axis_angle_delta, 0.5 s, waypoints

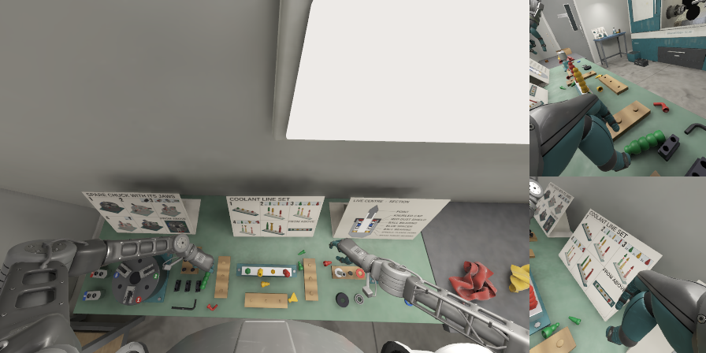R 189 -291 1024, -10 18 -98, 89 46 0, 19, tips 15 24 124, 15 70 125, 7 44 74, -10 40 66. L 112 277 889, -33 11 -94, 31 95 0, 24, tips 15 -19 125, 15 -74 125, 6 -43 74, -10 -40 66. Base. Head 0 69. Camera 216 0 1817, 36 0 -93, 0 -100 0

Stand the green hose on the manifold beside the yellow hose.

right position: 0.0 0.0 0.0; gripper: 1.9; thumb: 0.0 -0.1 0.0; index: 0.0 0.0 0.0; middle: 0.0 0.0 0.0; ring: 0.0 0.0 -0.1
left position: -1.4 0.1 -5.8; rotation: 0.04 0.12 0.99 0.8; gripper: 2.5; thumb: 0.0 0.0 0.0; index: 0.0 0.0 0.0; middle: 0.0 0.0 0.0; ring: 0.0 0.0 0.0
base: 0.0 0.0 0.0
head: -0.1 -0.1
